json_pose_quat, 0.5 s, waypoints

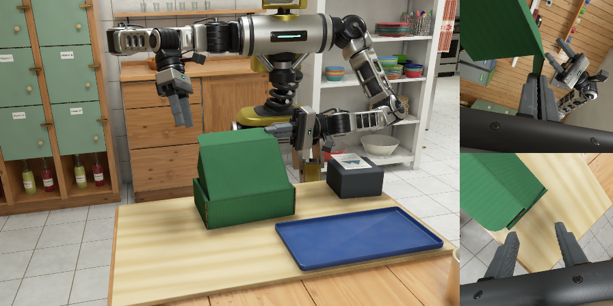R 437 -345 1030, 43 17 -89, 86 -38 34, 48. L 394 -123 974, 16 -99 0, 15 2 99, 2. Base. Camera 1385 -342 1302, -93 11 -36, 12 99 -3
{"right": {"position": [0.437, -0.345, 1.030], "rotation": [0.055, 0.796, 0.556, 0.231], "gripper": 0.048}, "left": {"position": [0.394, -0.123, 0.974], "rotation": [0.707, 0.698, 0.110, 0.005], "gripper": 0.002}, "base": [0.000, 0.000, 0.000]}

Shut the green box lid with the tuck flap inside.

{"right": {"position": [0.418, -0.243, 1.002], "rotation": [0.086, 0.694, 0.698, 0.153]}, "left": {"position": [0.389, -0.124, 0.954], "rotation": [0.690, 0.709, -0.027, 0.143], "gripper": 0.000}}
